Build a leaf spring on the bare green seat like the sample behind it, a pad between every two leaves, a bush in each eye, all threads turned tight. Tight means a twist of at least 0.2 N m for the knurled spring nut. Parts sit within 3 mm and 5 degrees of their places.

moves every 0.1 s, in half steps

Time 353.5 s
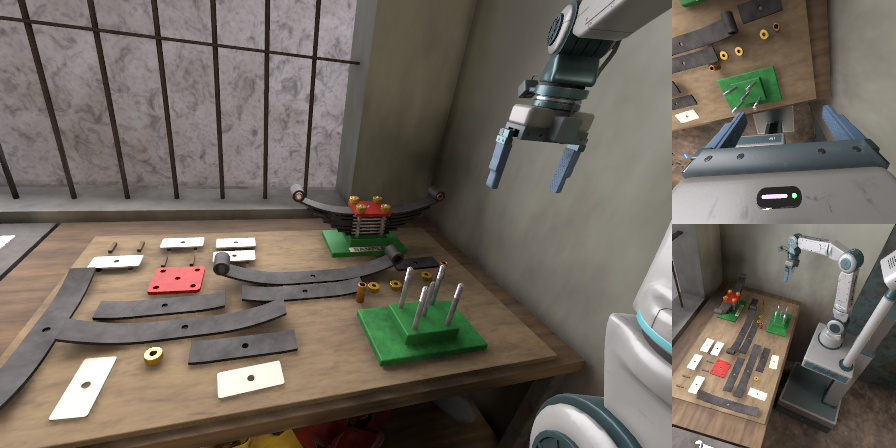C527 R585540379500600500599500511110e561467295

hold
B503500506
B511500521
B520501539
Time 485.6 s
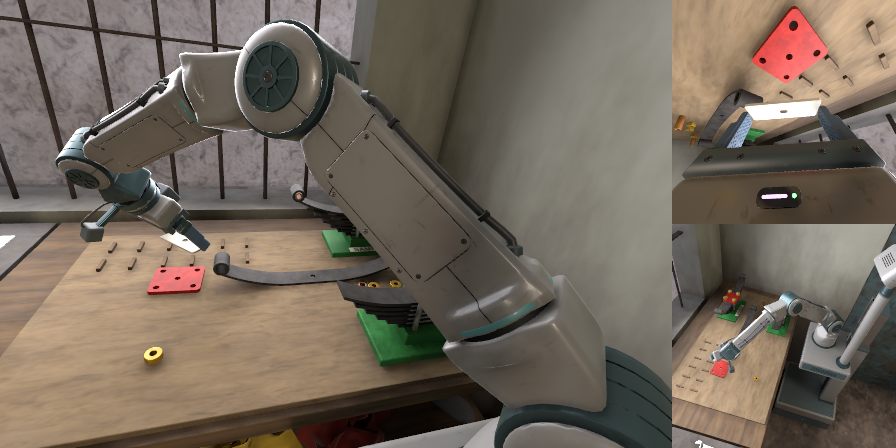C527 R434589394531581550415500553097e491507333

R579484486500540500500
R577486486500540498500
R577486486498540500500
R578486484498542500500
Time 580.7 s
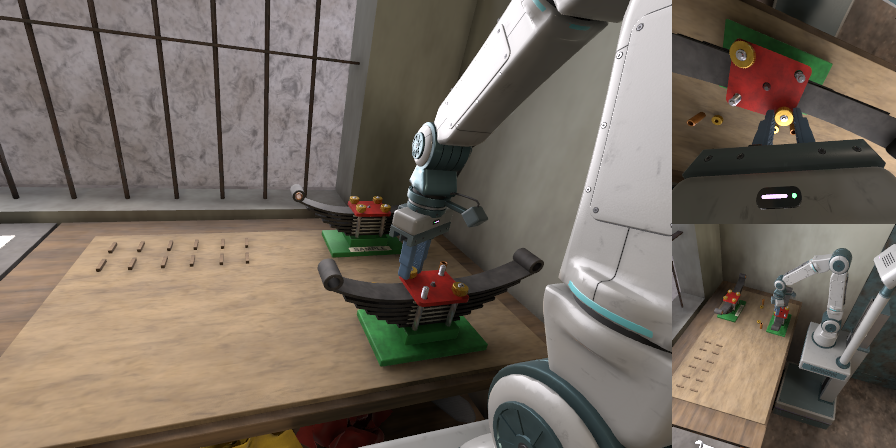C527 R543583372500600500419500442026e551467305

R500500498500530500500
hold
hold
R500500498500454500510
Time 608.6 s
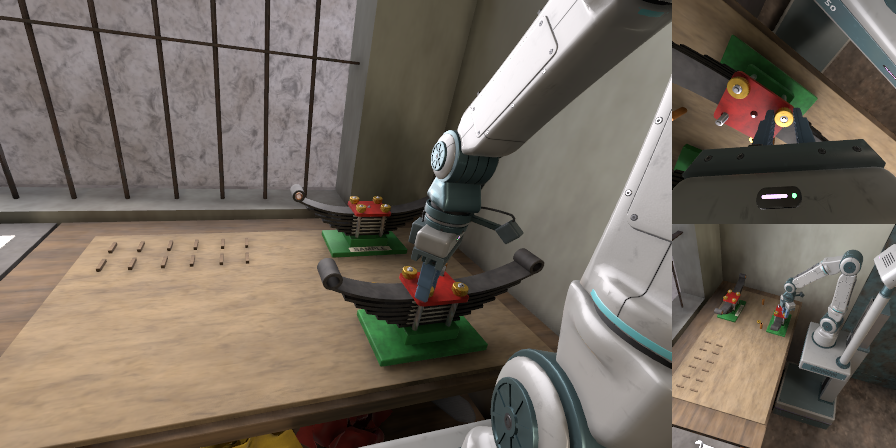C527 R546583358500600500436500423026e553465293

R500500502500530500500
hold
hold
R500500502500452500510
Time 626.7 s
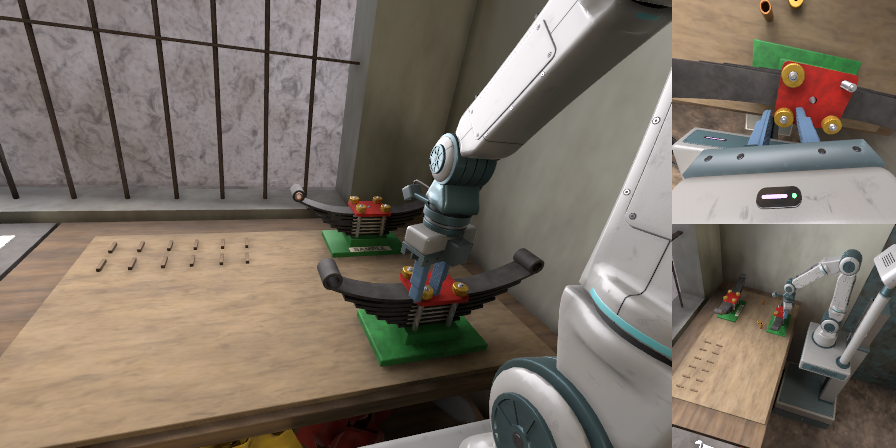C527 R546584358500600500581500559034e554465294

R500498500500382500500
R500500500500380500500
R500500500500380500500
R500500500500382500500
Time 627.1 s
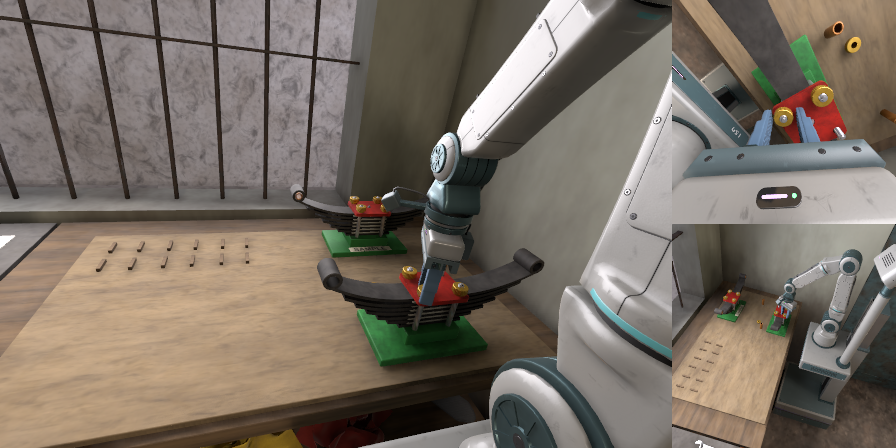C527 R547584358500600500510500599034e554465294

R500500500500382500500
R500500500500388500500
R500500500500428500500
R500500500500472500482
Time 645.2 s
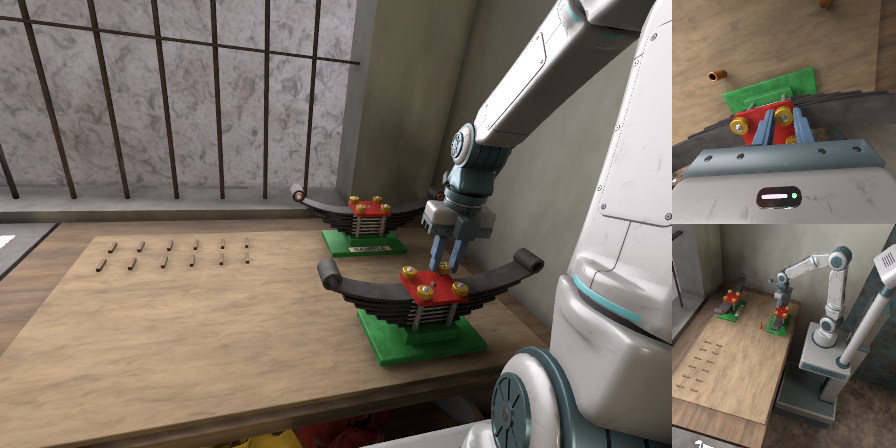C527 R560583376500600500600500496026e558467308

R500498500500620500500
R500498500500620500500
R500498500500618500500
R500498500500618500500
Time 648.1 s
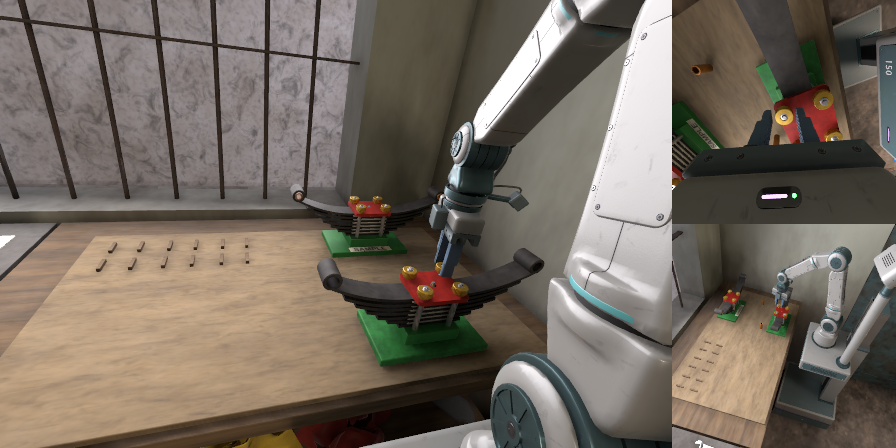C527 R560582376500600500505500400034e555467308

R500500500498382500500
R500500500500382500500
R500500498500380500500
R500500498500380500500
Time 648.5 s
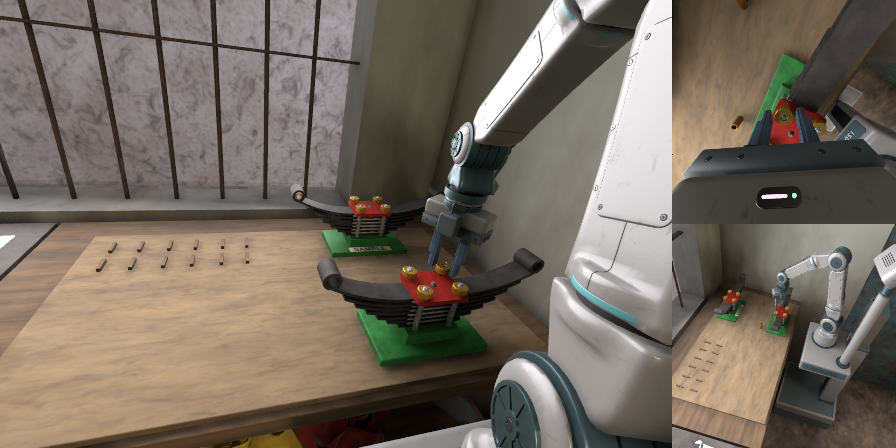C527 R560582376500600500578500437034e556467308

R500500500500382500500
R500500500500382500500e512500503
R500500500500380500500
R502500500500380500500
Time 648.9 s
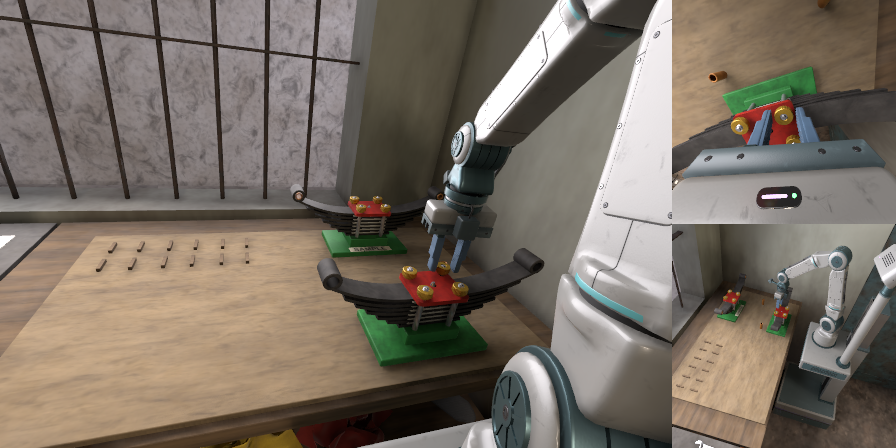C527 R560582376500600500599500515034e558467308

R500500500500382500500
R500500500500382500500
R500500500500382500500
R500500500500380500500
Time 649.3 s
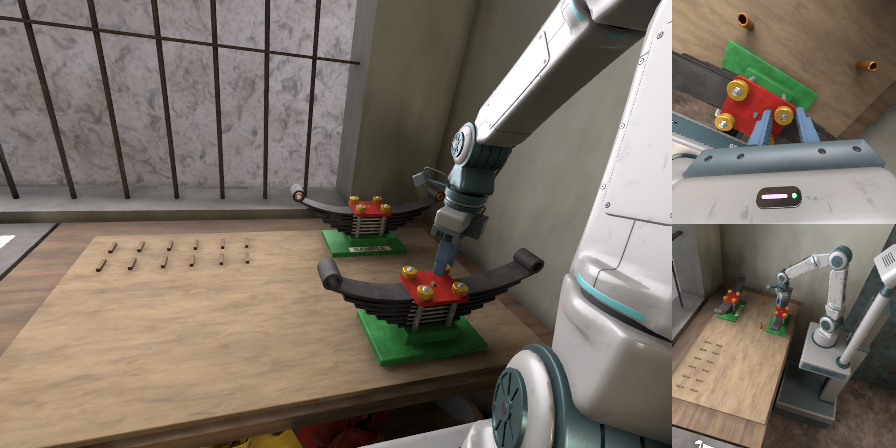C527 R560582376500600500555500583034e559467308

R500500500500380500500
R500500500500382498500
R500500500500382500500
R500500500500380500500
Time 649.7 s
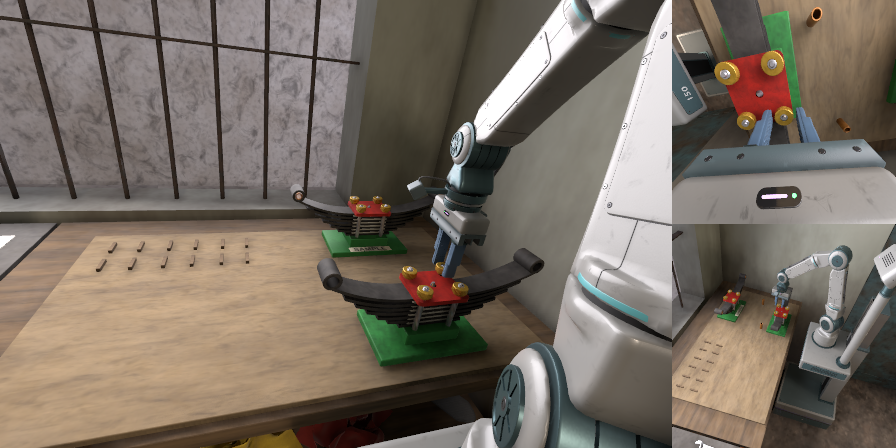C527 R560582376500600500475500597034e560467308

R502500500500380500500
R500500500500382500500
R500500500500390500500
R500500500500428500500
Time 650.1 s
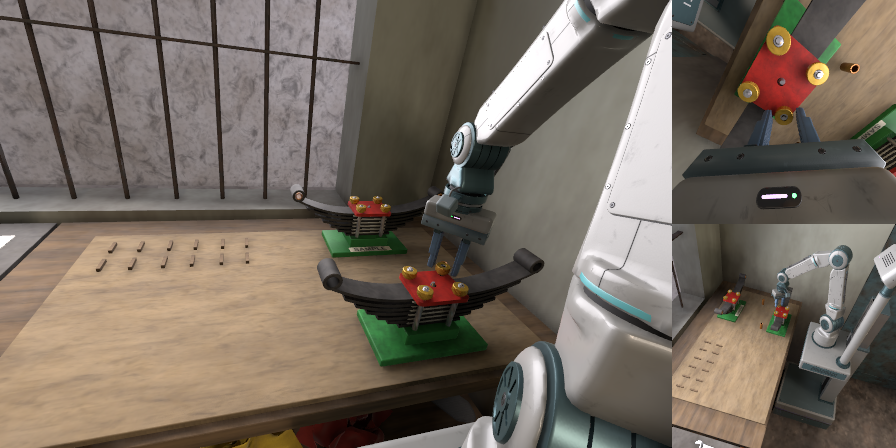C527 R560582376500600500413500550034e561467308

R500500500500470500487
R500500500500496500500
R500500500500510500500
R500500500500548500500
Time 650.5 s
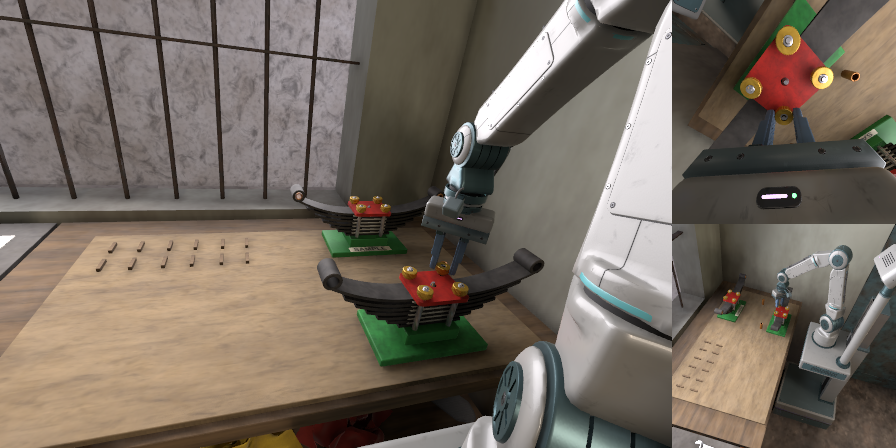C527 R560582376500600500413500550026e561467308

R500500500500590500495
R500500500500614500500
R500500500500618500500
R500500500500618500500
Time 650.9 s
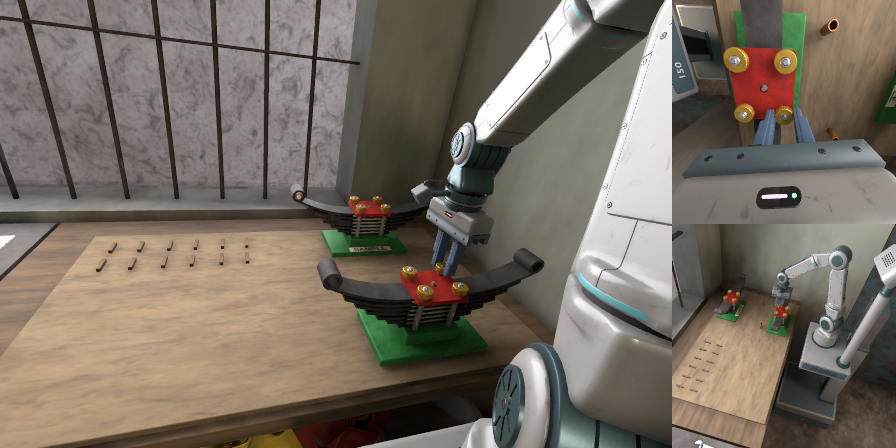C527 R560582376500600500473500596026e560467308

R500500500500620500500
R500500500500620500500
R500500500500618500500
R500500500500618500500
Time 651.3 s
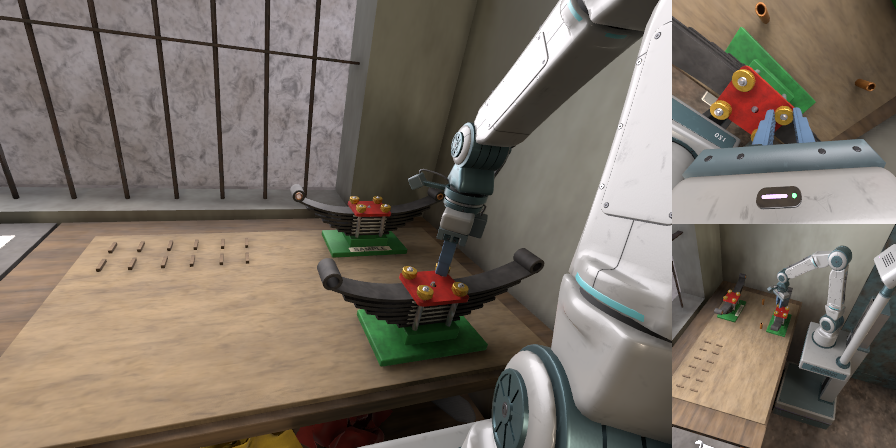C527 R560583376500600500554500584026e559467308

R500500500500620500500
R500500500500620500500
R500500500500618500500
R500500500500618500500
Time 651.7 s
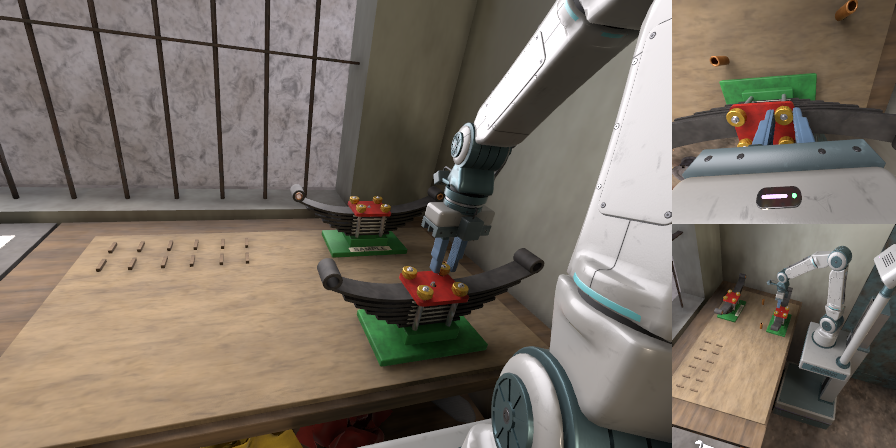C527 R560583376500600500599500517026e558467308

R500500500500618500500
R500500500500620500500
R500500500500620500500
R500500500500618500500
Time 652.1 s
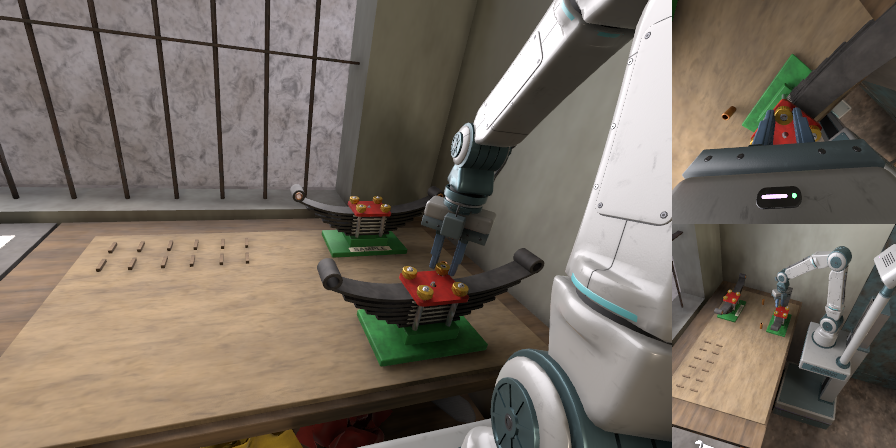C527 R560583376500600500578500438026e556467308

R500500500500618500500
R500500500500620500500
R500500500500620500500
R500500500500618500500
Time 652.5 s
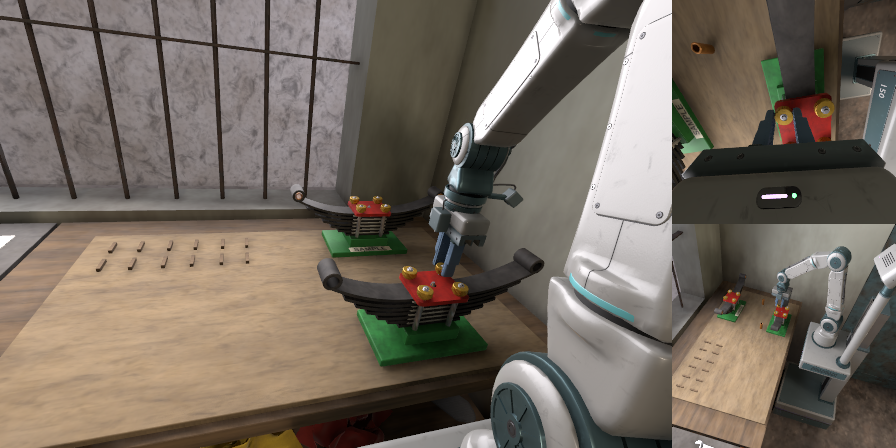C527 R560583376500600500506500400026e555467308

R500500500500618500500
R500500500500618500500
R500500500500620500500
R500500500500620500500
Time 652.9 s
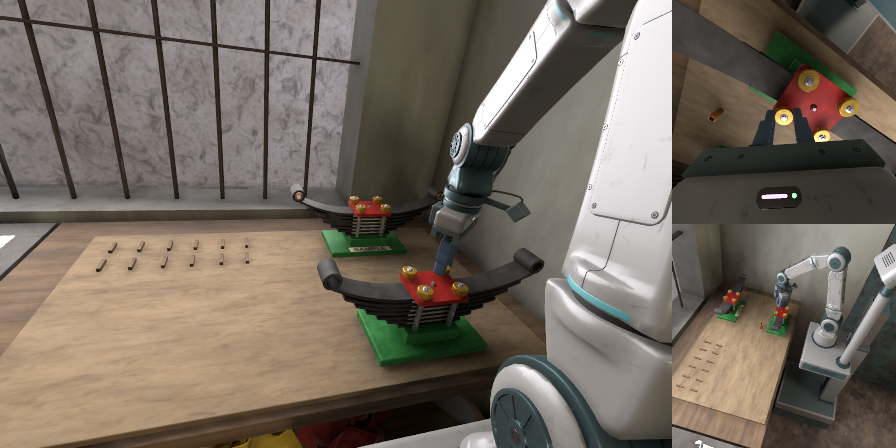C527 R560583376500600500430500429026e554467308

R500500500500612500500e504500500
R500500500500572500500
hold
R500500500500504500500
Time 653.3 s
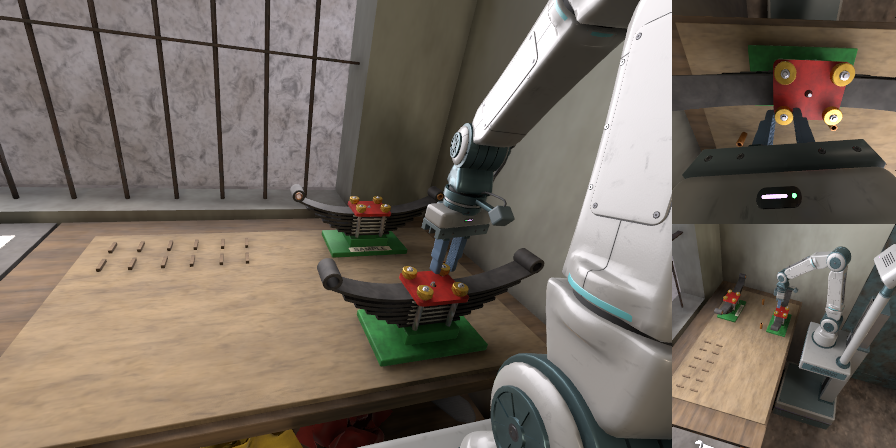C527 R560583376500600500407500464026e555467309

hold
R500500500500492500510
R500500500500454500509
R500500500500412500500
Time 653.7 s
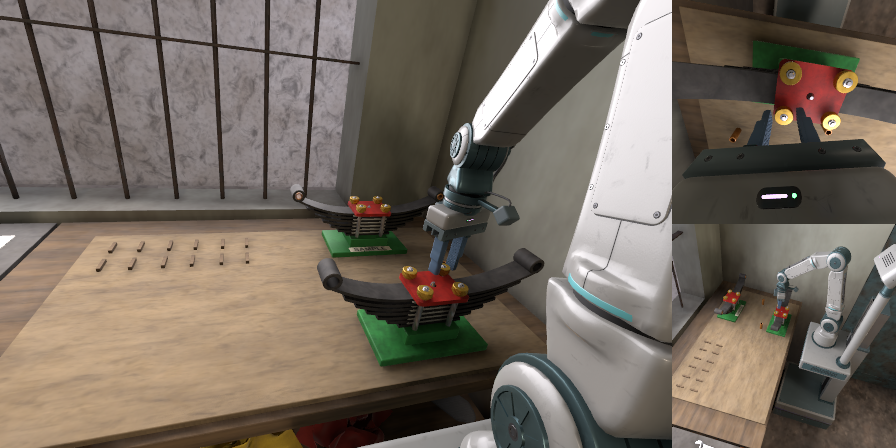C527 R560583376501600500416500445035e555467309

R500500500500386500500
R500500500500382500500
R500500500500380500500
R500500500500380500500
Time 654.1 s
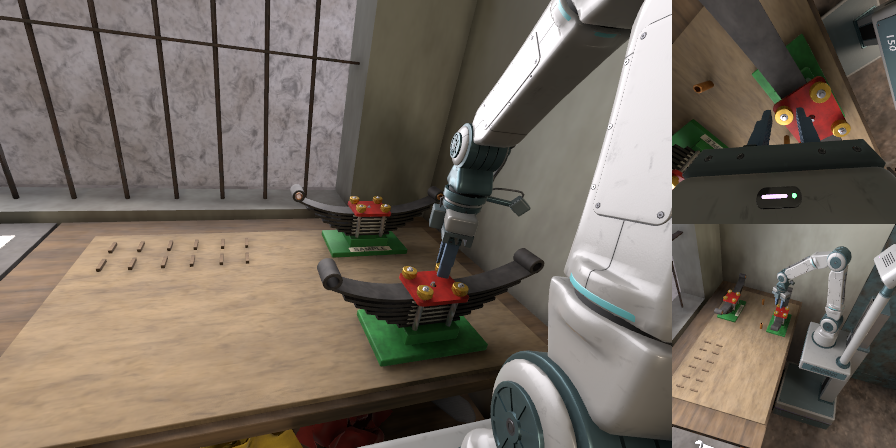C527 R560583376500600500484500401035e556467308

R500500500500382500500
R500500500500382500500
R500500500500380500500
R500500500498380500500
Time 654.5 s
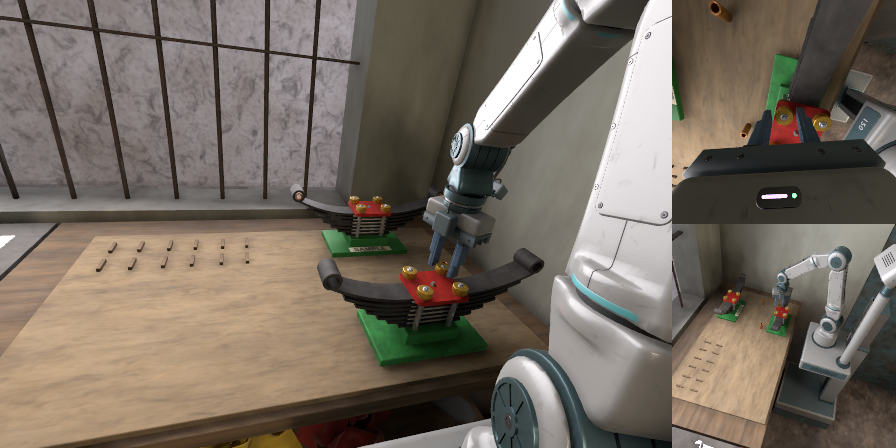C527 R560583376500600500563500422035e557467308

R500500500498382500500
R502500500500382500500
R500500500500380500500
R500498498500380500500
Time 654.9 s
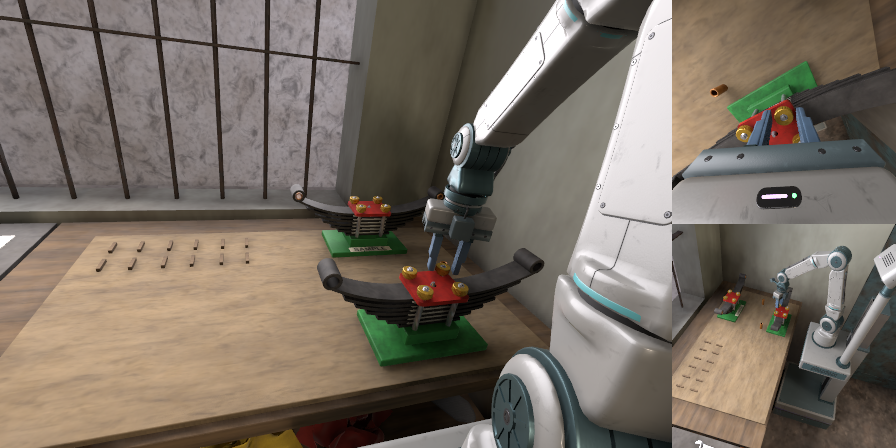C527 R560583376500600500600500495035e557467308

R500500500500382500500
R502500500500382500500
R500500500500382500500
R500500500500380500500
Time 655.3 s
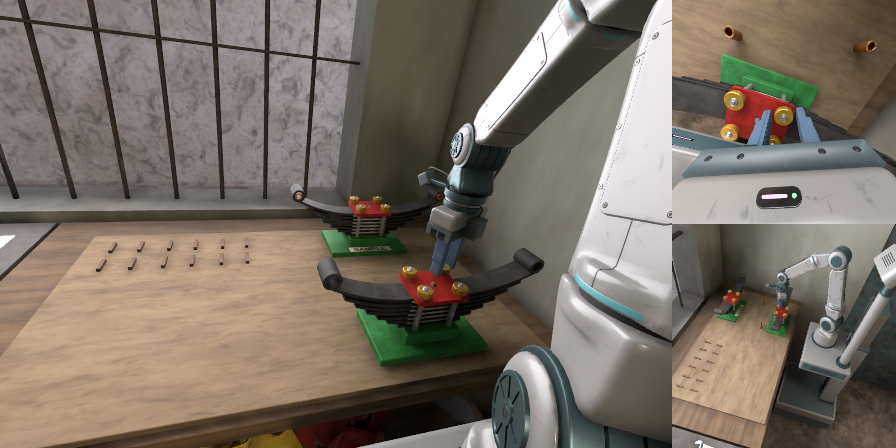C527 R560583376500600500571500570035e558467308

R500500500500380500500
R500500500500380500500
R500500500500382500500
R500500500500382500500
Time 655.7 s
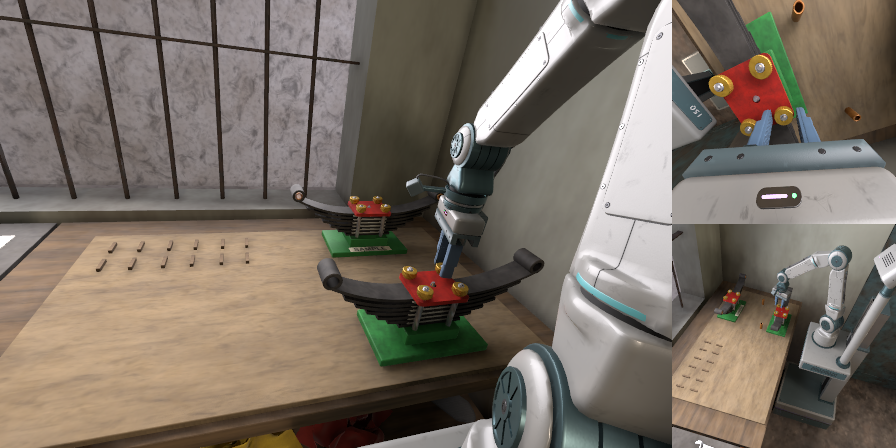C527 R560583376500600500495500600035e559467308

R500500500500382500500
R500500500500388500500
R500500500500428500500
R500500500500472500487
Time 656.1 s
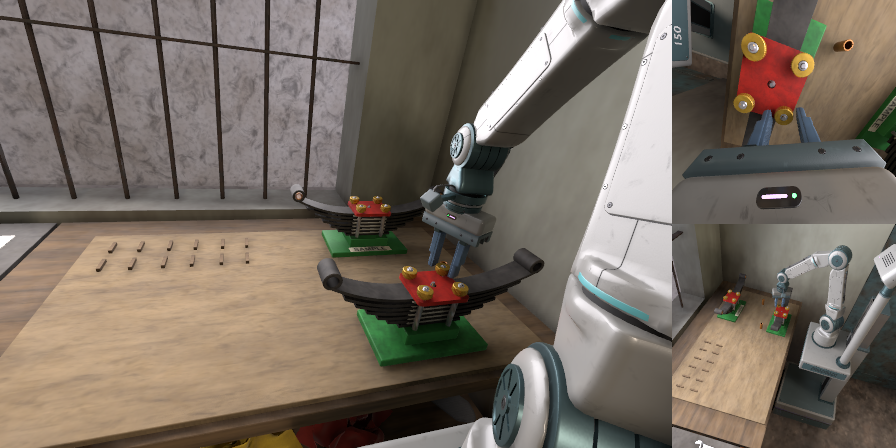C527 R560583376500600500437500578035e560467309

R500500500
R500500500500508500500
R500500500500548500500
R500500500500590500500
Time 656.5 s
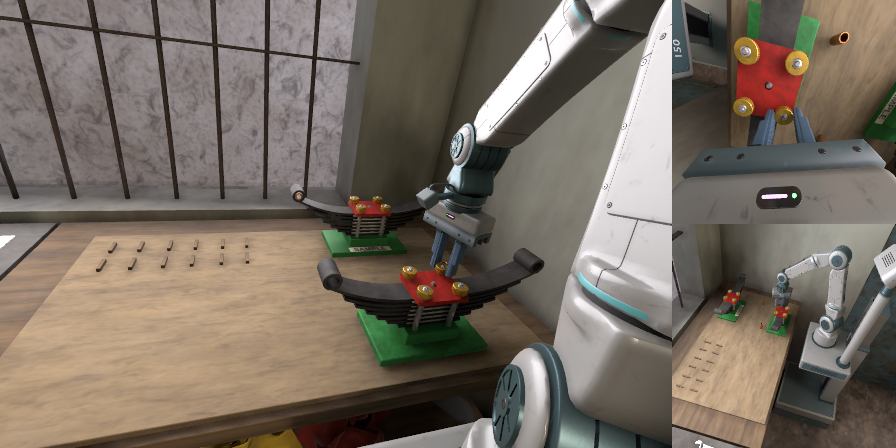C527 R560583376500600500455500589026e560467309

R500500500500614500494
R500500500500618500500
R500500500500620500500
R500500500500620500500
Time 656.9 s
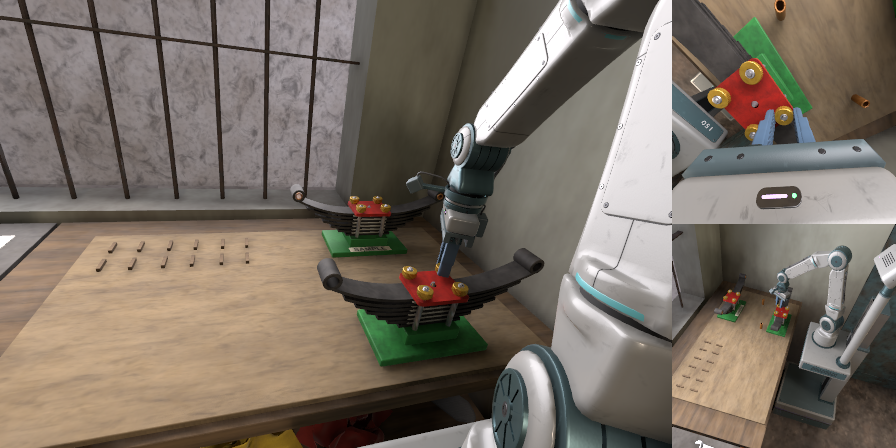C527 R560583376500600500535500593026e559467309

R500500500500618500500
R500500500500618500500
R500500500500620500500
R500500500500620500500
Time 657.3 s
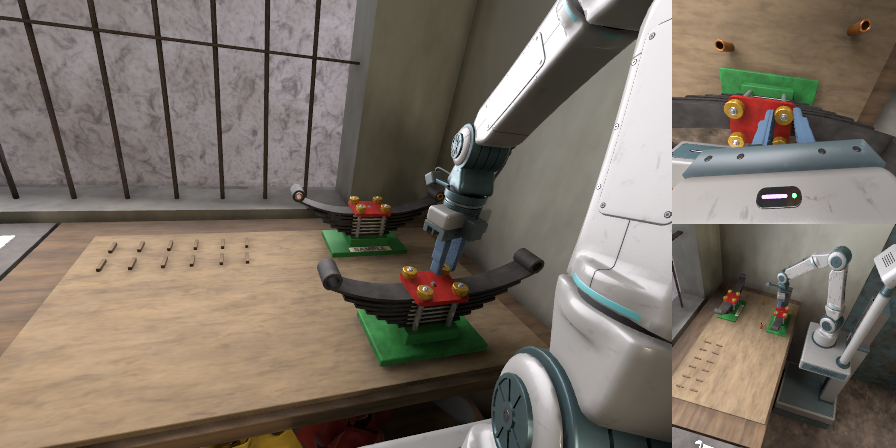C527 R560583376500600500593500536026e558467308

R500500500500618500500
R500500500500618500500
R500500500500618500500e502500500
R500500500500620500500
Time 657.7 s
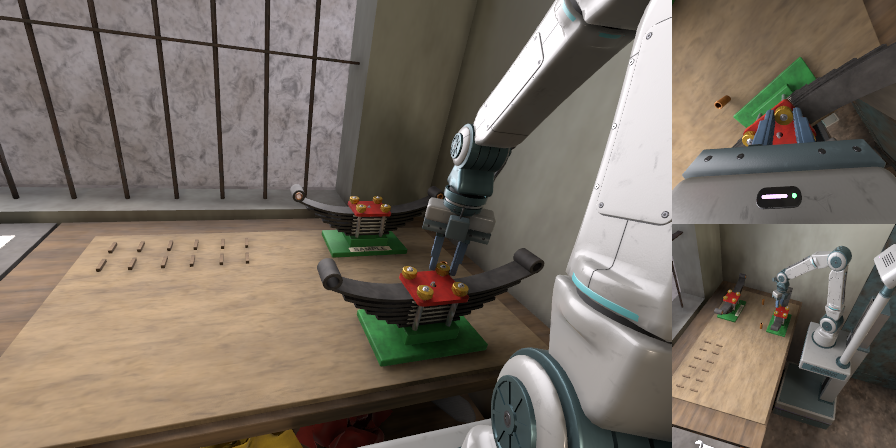C527 R560583376500600500590500456026e557467308

R500500500500620500500
R500500500500618500500
R500500500500618500500
R500500500500618500500
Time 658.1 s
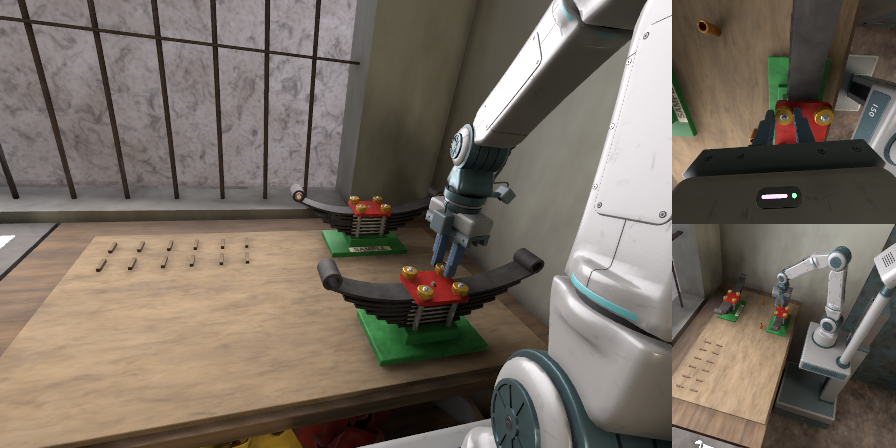C527 R560583376500600500527500404026e556467308

R500500500500620500500
R500500500500620500500
R500500500500620500500
R500500500500618500500
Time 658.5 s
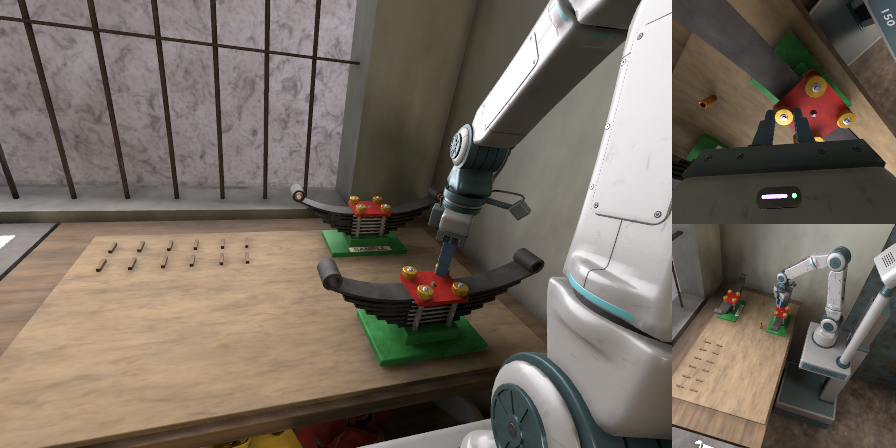C527 R560583376500600500446500416026e555467309

R500500500500618500500
R500500500500610502500
R500500500500572502500
R500500500500530500500
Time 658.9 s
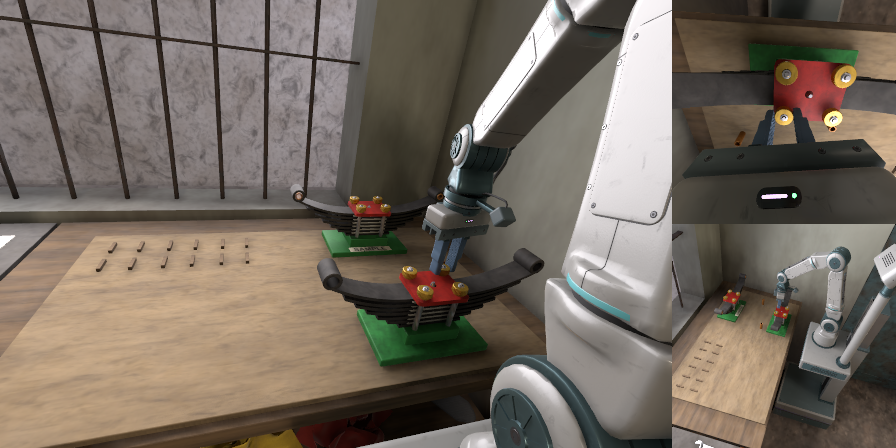C527 R560583376500600500407500463026e554467309

hold
hold
R500500500500454500510
R500500500500408500508
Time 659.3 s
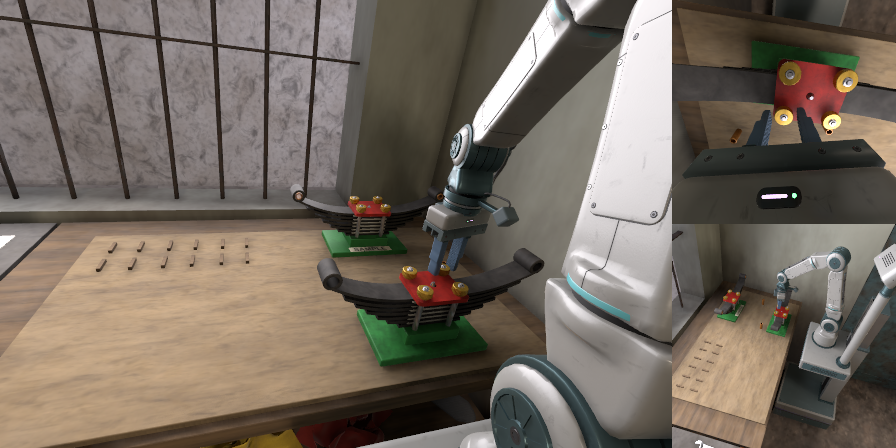C527 R560583376500600500416500446036e554467309

R500500500500382500500
R500500500500380500500
R500498500500380500500
R500498500500382500500
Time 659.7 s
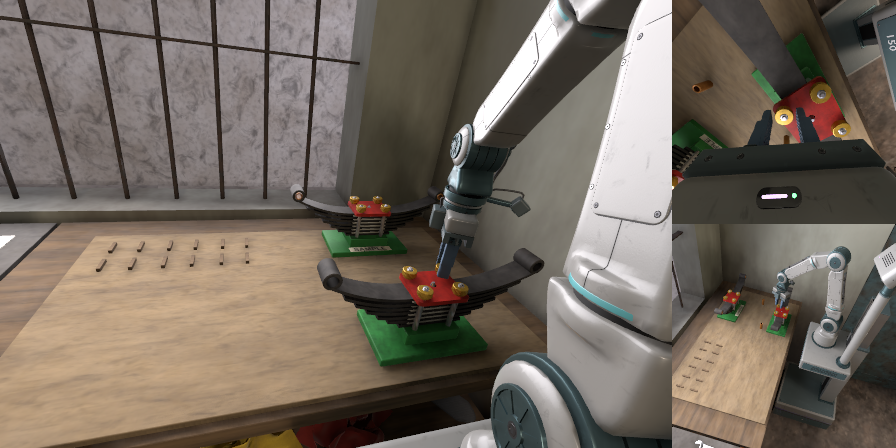C527 R560583376500600500484500401034e555467309

R500500500500382500500
R500500500500382500500
R500500500500380500500
R500500500500380500500
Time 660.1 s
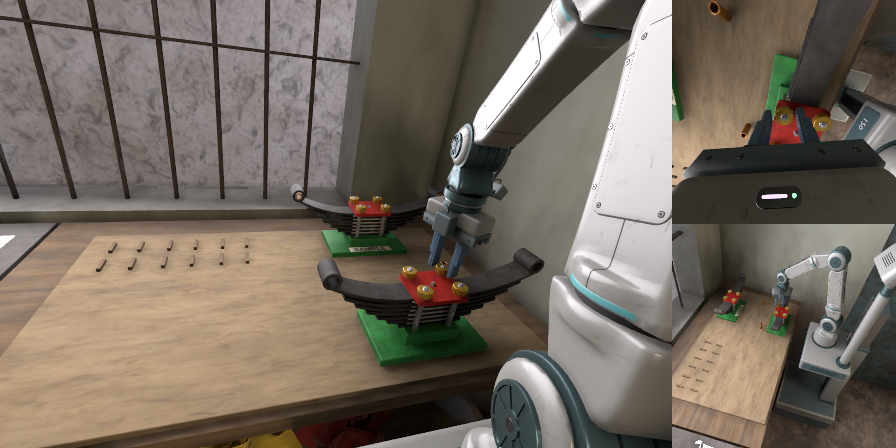C527 R560583376500600500563500422034e556467309

R500500500500380500500
R500500500500382500500
R502500500500382500500
R502500500500382500500
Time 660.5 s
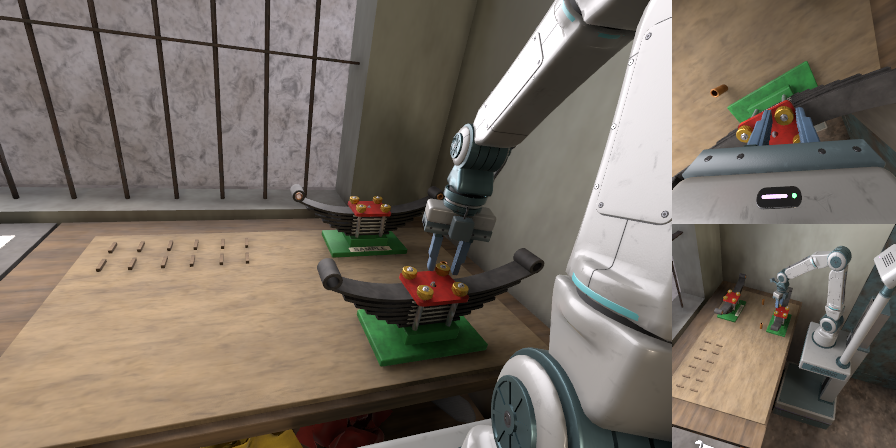C527 R560583376500600500600500494034e557467309

R500500500500380500500
R500500500500380500500
R500500498500382500500e512502499
R500500500500382500500
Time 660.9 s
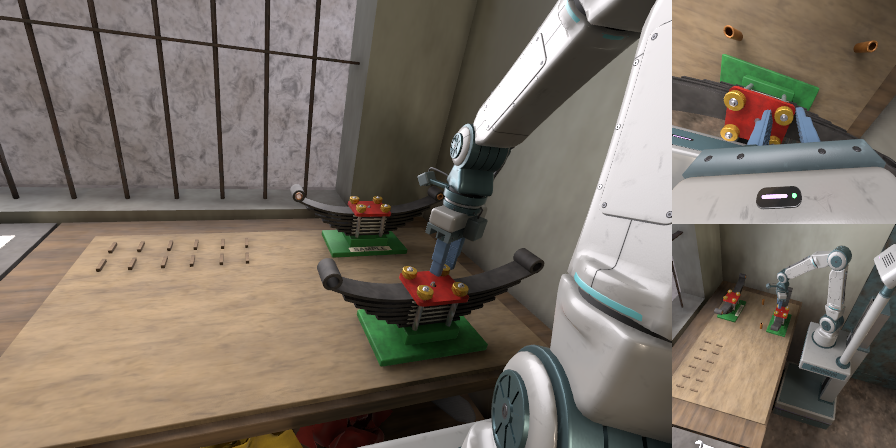C527 R560583376500600500571500570034e558467309

R500500500500382500500
R500500500500380500500
R500500500500380500500
R500500500500382500500
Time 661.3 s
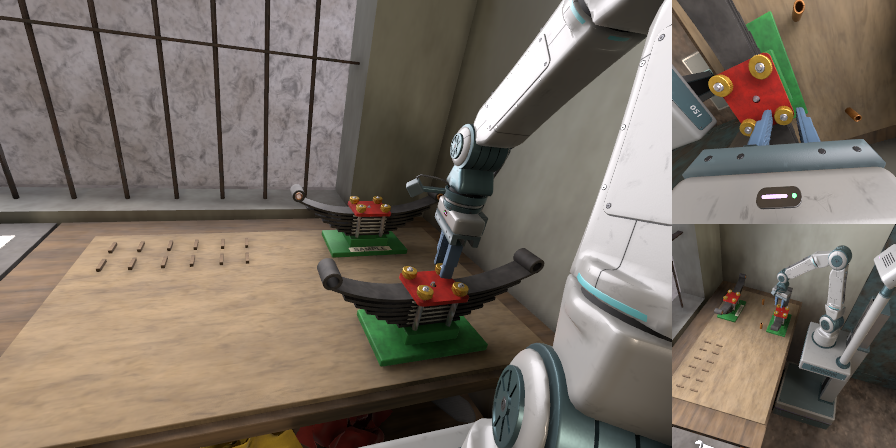C527 R560583376500600500495500600034e560468309

R500500500500382500500
R500500500500388500500
R502500498500428500500
R500500500500472500487
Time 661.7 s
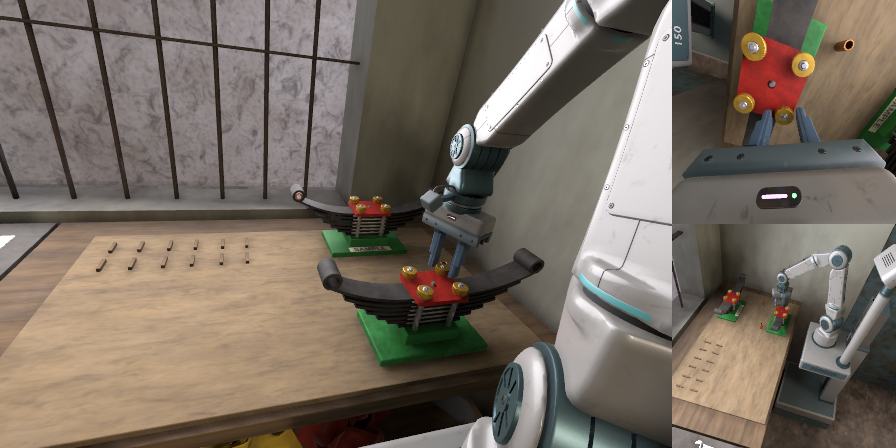C527 R560583376500600500437501578033e561468309

hold
R500500500500510500500
R500500500502548500500
R500500500502590500495
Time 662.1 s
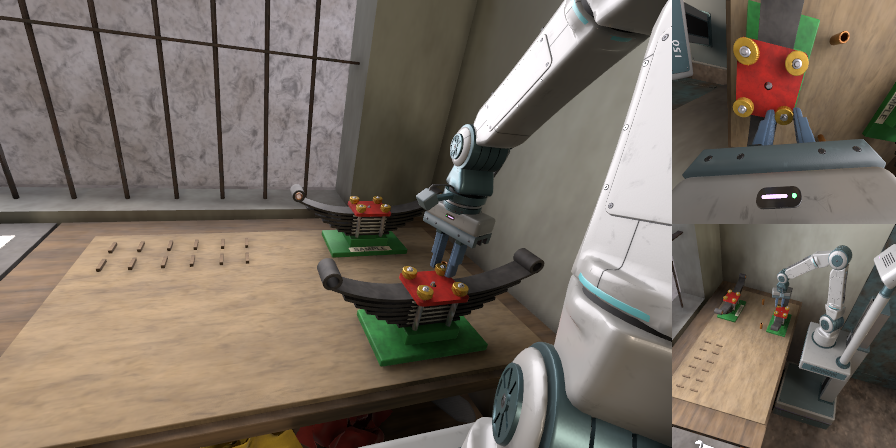C527 R560583376500600500455500589026e561468309

R500500500500614500500
R500500500500618500500
R500500500500618500500
R500500500500618500500
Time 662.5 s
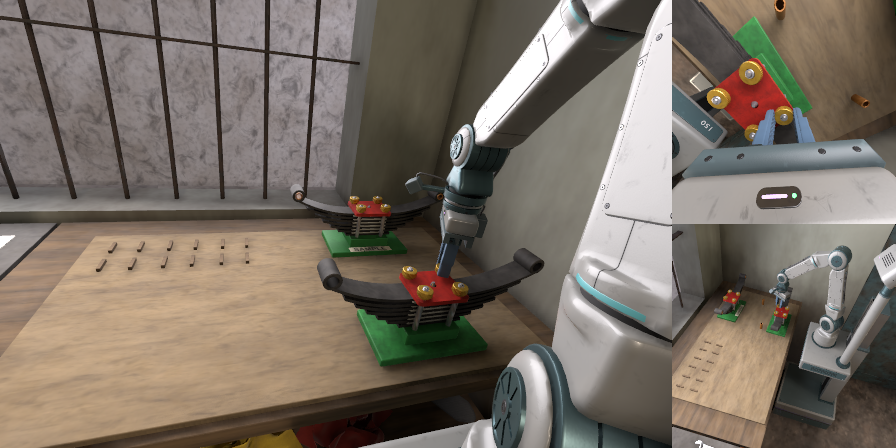C527 R560583376500600500535500594026e559468309

R500500500500618500500
R500500500500620500500
R500500500500620500500
R500500500500618500500
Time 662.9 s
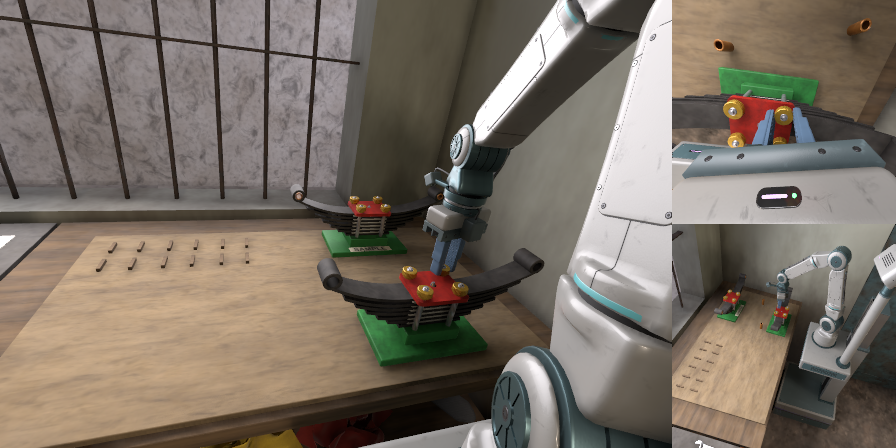C527 R560583376500600500593500536026e558468309

R500500500500618500500
R500500500500620500500
R500500500500620500500
R500500500500618500500
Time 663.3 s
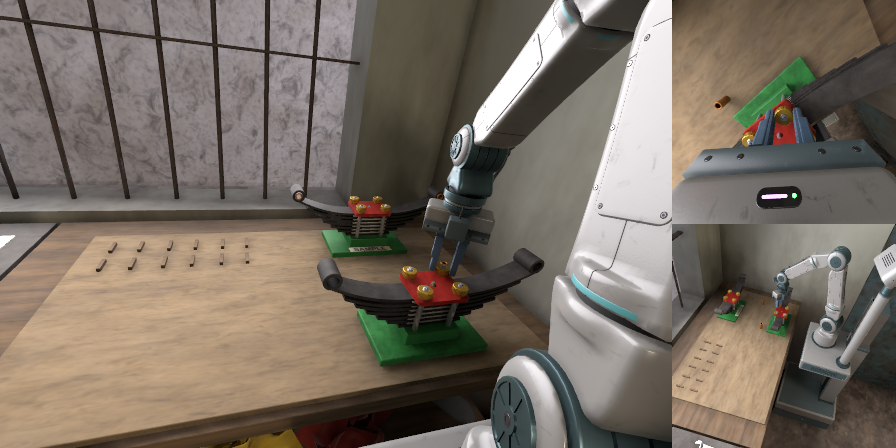C527 R560583376500600500589500455026e557468309

R500500500500618500500
R500500500500618500500
R500500500500620500500
R500500500500620500500
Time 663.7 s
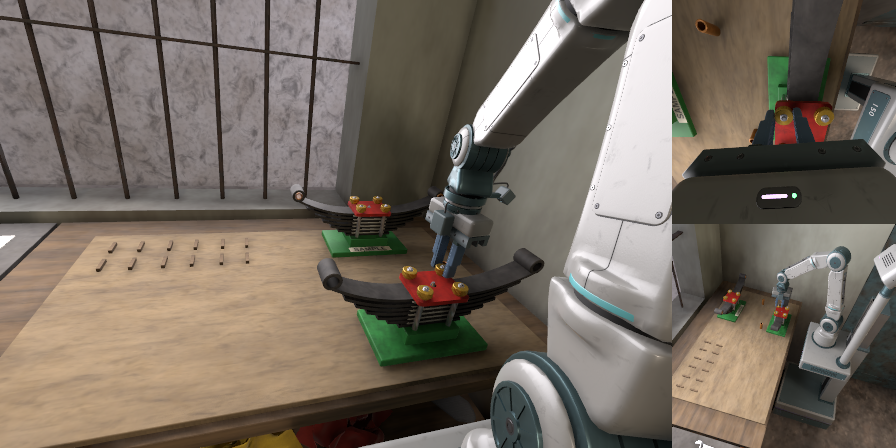C527 R560583376500600500527500404026e556468309

R500500500500618500500
R500500500500618500500
R500500500500618500500
R500500500500620500500
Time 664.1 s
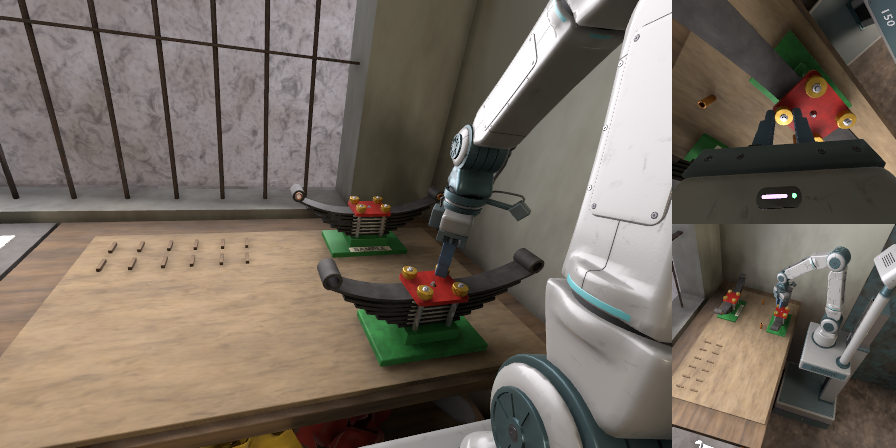C527 R560583376500600500447500415026e555468309

R500500500500620500500
R500500500500612500500
R500500500500572500500
hold
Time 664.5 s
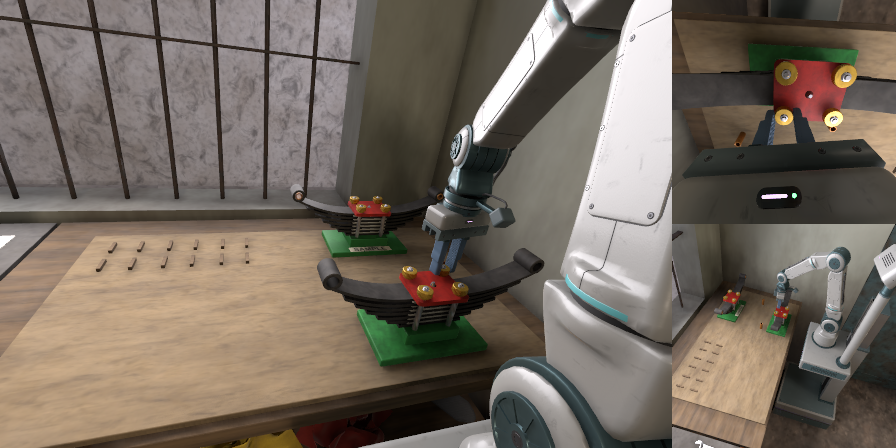C527 R560583376500600500407500463026e554468309

R500500500500504500500
hold
R500500500500492500510
R500500500500454500508
